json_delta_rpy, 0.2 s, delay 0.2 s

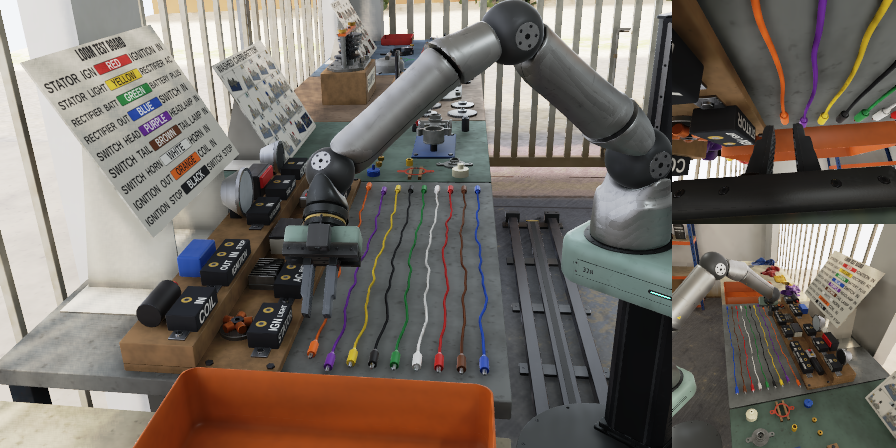R 725 -116 44, 57 48 -67, -64 77 0, 19. Base. Camera 1241 560 527, -59 -71 -39, -75 65 -5

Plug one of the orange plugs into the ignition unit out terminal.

{"arm": {"position": {"x": 11.9, "y": 10.7, "z": -11.0}}}
